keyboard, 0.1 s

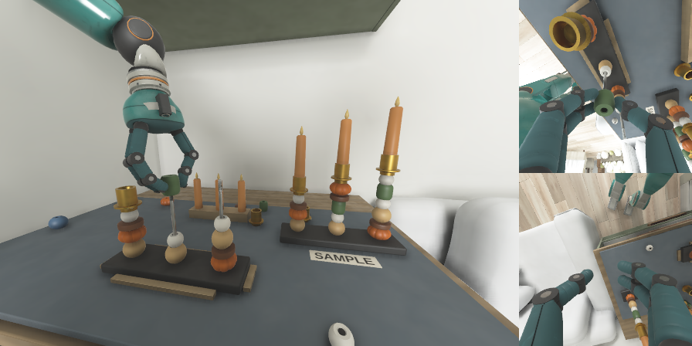R 253 -45 56, 1 100 0, -91 1 42, 34, tips 0 -26 146, 12 25 147, -12 25 147. L -152 70 286, 20 96 -17, 62 1 78, 20, tips 0 19 145, 12 -18 146, -12 -18 146. Base. Head 46 11. Camera 249, 0 19 98, 100 0 0

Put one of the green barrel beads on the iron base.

R> x1 L> f15 x15
